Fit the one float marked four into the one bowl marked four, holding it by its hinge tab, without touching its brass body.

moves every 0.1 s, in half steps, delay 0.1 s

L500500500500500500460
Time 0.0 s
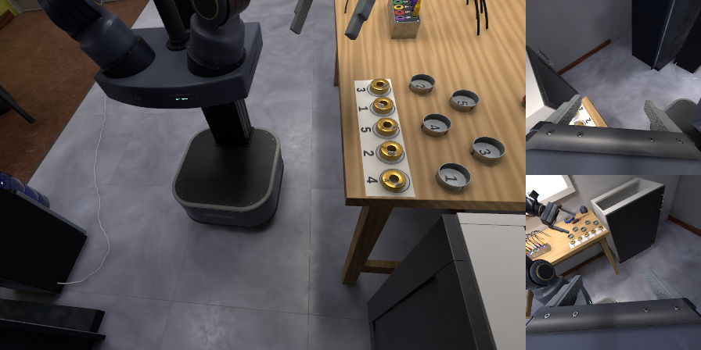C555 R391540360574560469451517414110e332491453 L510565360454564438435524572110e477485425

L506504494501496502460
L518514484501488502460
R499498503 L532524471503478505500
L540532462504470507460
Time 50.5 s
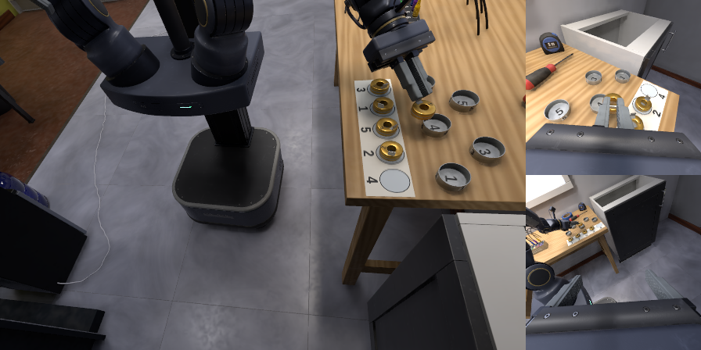C555 R391547360574560469451517414110e332498453 L557597351533551421408499461011e496501406

hold
hold
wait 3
L498496501
hold
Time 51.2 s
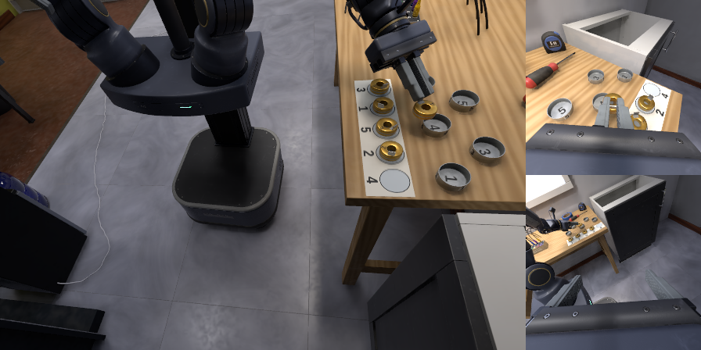C555 R391547360574560469451517414110e332498453 L558598352533551421408499461011e497502404

hold
L498498501
hold
L500498500
L510500497
L520504495
L530508491
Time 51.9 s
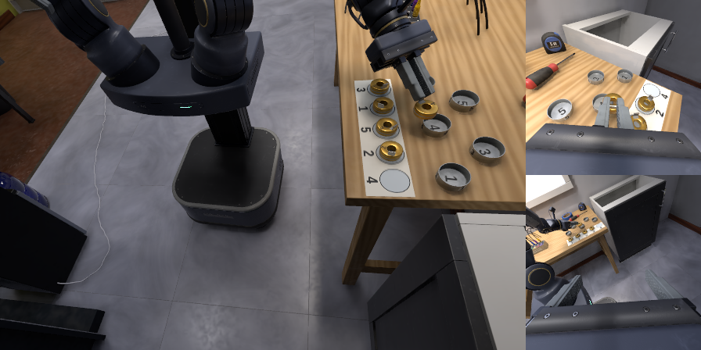C555 R391547360574560469451517414110e332498453 L559598351533551421408499461011e497502404

L533512489501500497500
L525516492
L514518496
hold
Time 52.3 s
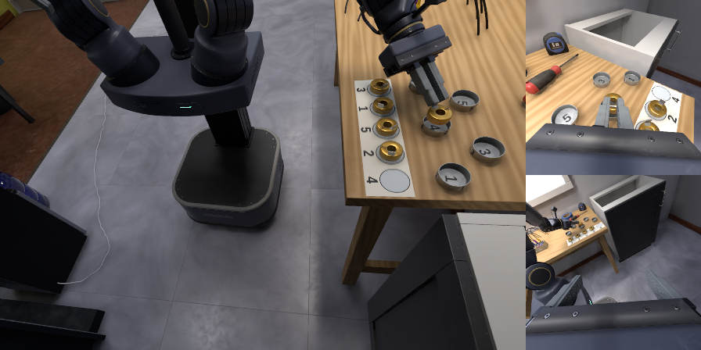C555 R391547360574560469451517415110e332498453 L565600349534551421408501461011e501505398

hold
hold
hold
L498506501
L498512504
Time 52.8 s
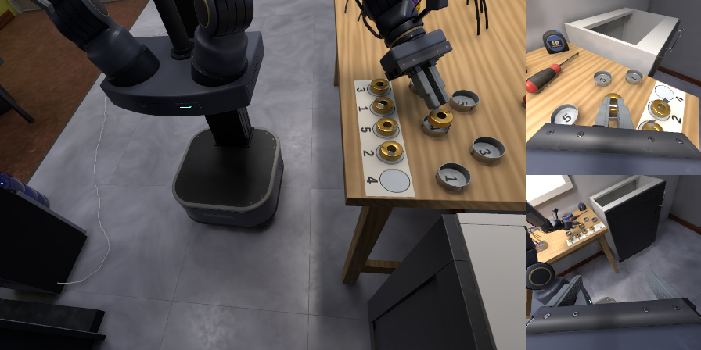C555 R391547360574560469451517414110e332498453 L565602349534551421408501461011e502507396

L498516504499500503500
L499516503
L498516501500500500500
L498514501
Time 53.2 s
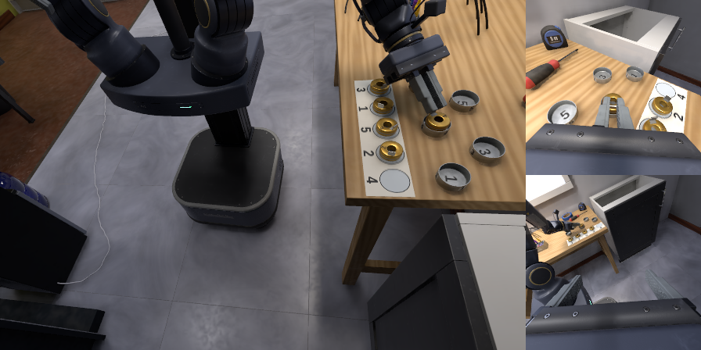C555 R391547360574560469451517414110e332498453 L565605349533552421408499461011e504509394

L498508501
hold
hold
L499500503500500500515
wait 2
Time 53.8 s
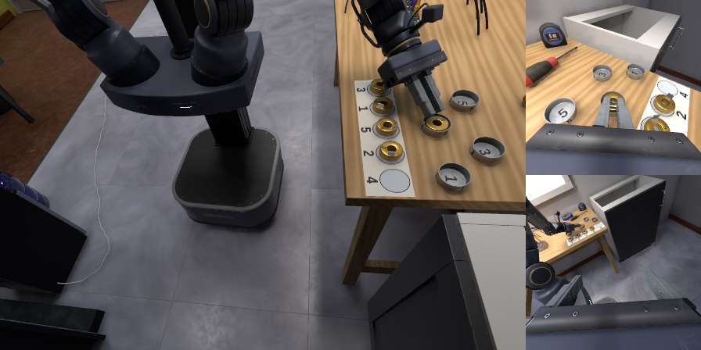C555 R391547360574560469451517414110e332498453 L565607349534551421408500461011e505510393

hold
hold
L500498500
L498488501
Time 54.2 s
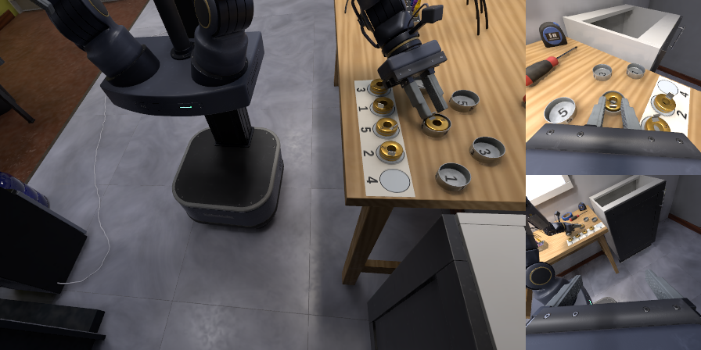C555 R391547360574560469451517414110e332498453 L565607349534551421408500461026e505510393

L498472501
L494450513
L486432532
L477424551
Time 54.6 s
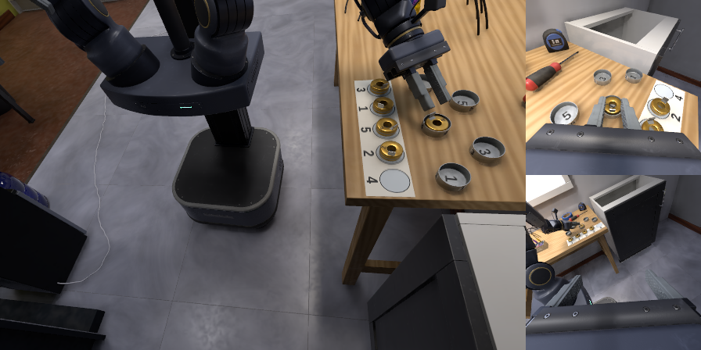C555 R391547360574560469451517414110e332498453 L565601351534551421408500461026e502507397

L472428561
L476442557
L482454544
L489474525
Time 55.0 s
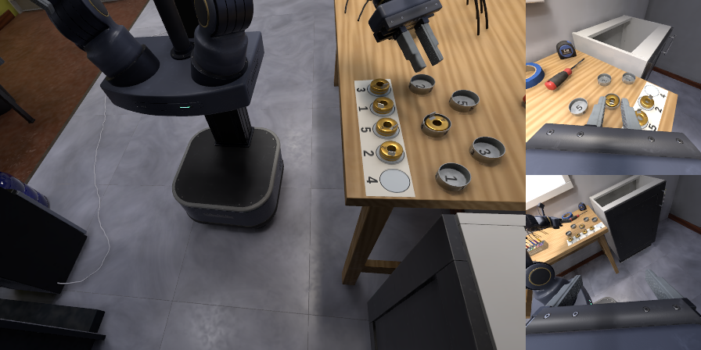C555 R391547360574560469451517414110e332498453 L560587362534551421408500461026e492497415

L495488510
hold
hold
hold
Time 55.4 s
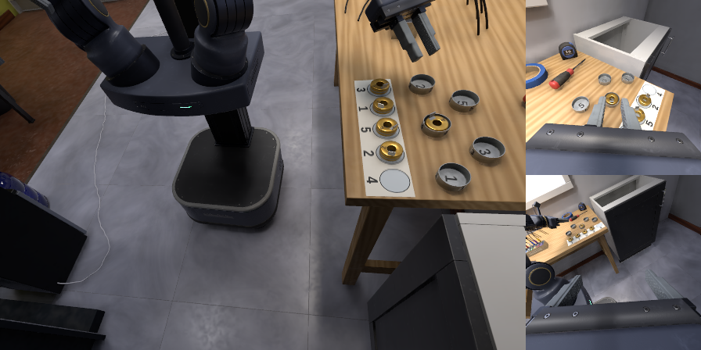C555 R391547360574560469451517414110e332498453 L559585364534551421408500461026e488496420

hold
hold
hold
hold
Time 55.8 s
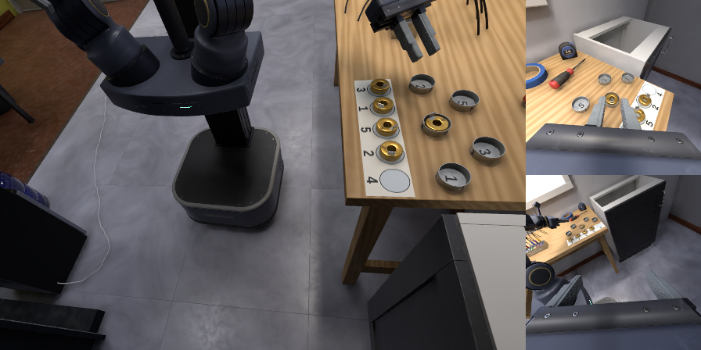C555 R391547360574560469451517414110e332498453 L559585364534551421408500461026e488496420

hold
hold
hold
hold
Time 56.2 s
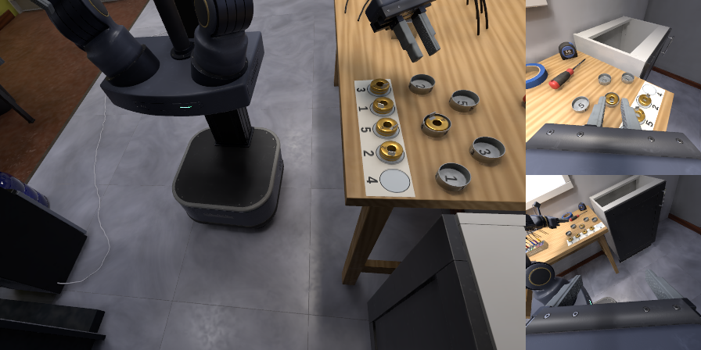C555 R391547360574560469451517414110e332498453 L559585364534551421408500461026e488496420

done
